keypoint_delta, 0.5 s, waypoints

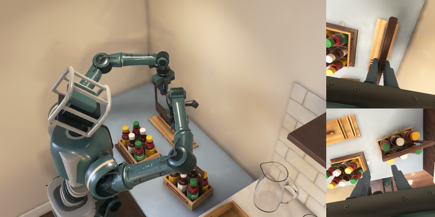R 40 1114 1113, 0 100 0, 55 0 -84, 50. L -18 1169 1464, 0 100 0, 84 -1 55, 13. Base. Camera 1440, -1 66 75, 100 2 0

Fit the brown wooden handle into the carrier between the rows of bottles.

R500500500 L402401365488500492511500506 B500500500
